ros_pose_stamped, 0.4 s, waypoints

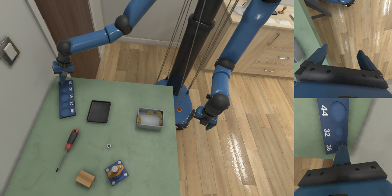R 596 -604 48, 30 -23 -92, 74 -56 38, 0. L 506 202 74, 0 0 -100, 0 100 0, 94. Base. Camera 943 12 813, -52 -13 -85, -41 91 10
right_pose: {position: {x: 0.5961, y: -0.6039, z: 0.0482}, orientation: {x: 0.879, y: 0.436, z: 0.086, w: 0.173}}
right_gripper: {position: 0.0002}
left_pose: {position: {x: 0.5064, y: 0.2019, z: 0.0743}, orientation: {x: 0.000, y: -1.000, z: 0.000, w: 0.000}}
left_gripper: {position: 0.0940}
base: {forward: 0.0000, left: 0.0000, turn_left: 0.000}

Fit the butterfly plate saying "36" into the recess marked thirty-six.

right_pose: {position: {x: 0.5982, y: -0.6056, z: 0.0464}, orientation: {x: 0.879, y: 0.436, z: 0.087, w: 0.174}}
right_gripper: {position: 0.0000}
left_pose: {position: {x: 0.5069, y: 0.2017, z: 0.0742}, orientation: {x: 0.000, y: -1.000, z: 0.000, w: 0.000}}
base: {forward: 0.0000, left: -0.0003, turn_left: 0.000}
